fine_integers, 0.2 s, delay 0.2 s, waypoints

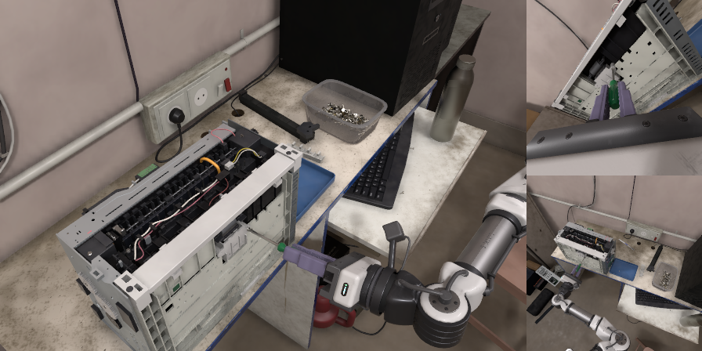R 753 141 950, 99 7 -13, -2 -80 -60, 15. Camera 543 493 1521, 44 -57 -70, -80 -60 -1
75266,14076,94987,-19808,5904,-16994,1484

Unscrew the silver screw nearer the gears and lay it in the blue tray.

75729,13587,94827,-23534,1978,-19925,0
